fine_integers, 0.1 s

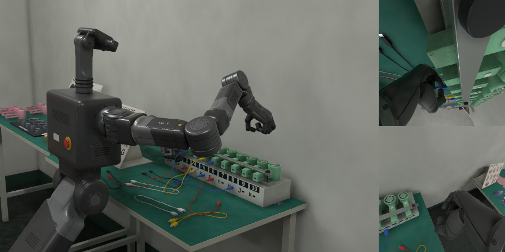R 470 -427 322, 14 26 -96, 65 -75 -11, 11, tips 17 29 106, 18 66 107, 6 43 74, -10 41 66, -22 39 60. L 532 81 106, 32 -95 -1, 19 6 98, 0, tips 13 -37 106, 19 -54 109, 6 -45 62, -10 -43 56, -22 -41 51. Base. Camera -779 -1593 776, 60 76 -25, 78 -62 1
47017,-42663,32186,-27484,-10037,-3351,1074,1748,2886,10642,1793,6590,10729,641,4332,7382,-1017,4058,6584,-2160,3898,5989,53237,8148,10626,15240,4110,1037,0,1339,-3703,10592,1878,-5354,10850,650,-4451,6241,-991,-4304,5581,-2178,-4142,5078,0,0,0

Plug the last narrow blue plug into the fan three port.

47025,-42678,32175,-27480,-10029,-3338,1106,1711,2876,10641,1752,6623,10716,640,4360,7361,-1023,4059,6581,-2130,3900,6004,53772,8243,10660,15300,4394,910,0,1942,-5403,9593,2295,-3589,9569,647,-4456,6238,-998,-4314,5544,-2137,-4148,5087,-3,0,0
